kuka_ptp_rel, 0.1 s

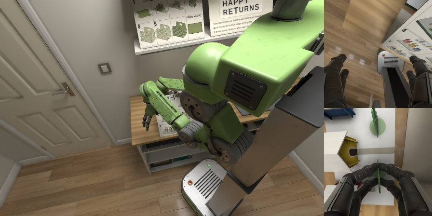R joints -24 41 1 39 140 101 18, 584 -21 62, 2 -16 -99, -91 41 -9, 0, tips 19 -5 146, 18 7 146, -18 8 146, -18 -5 146. L joints 4 -43 84 69 56 -143 142, 403 220 219, 0 0 -100, 0 -100 0, 126, tips 18 74 147, 18 -74 147, -18 -74 147, -18 74 147. Torso joints 838. Base. Camera -116 471 932, 59 -36 -73, -60 -79 -10

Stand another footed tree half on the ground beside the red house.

R: PTP_REL {A1 -0.17, A2 0.02, A3 0.09, A4 -0.01, A5 -0.07, A6 0.18, A7 0.07}
